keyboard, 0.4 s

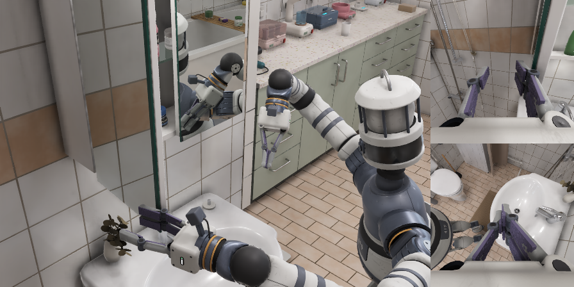R 144 710 1122, -17 77 -62, -96 0 27, 0. L -144 604 726, -89 0 45, 45 0 89, 52. Camera 999, 0 50 86, 100 0 0

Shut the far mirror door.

L> d48 w70 e3
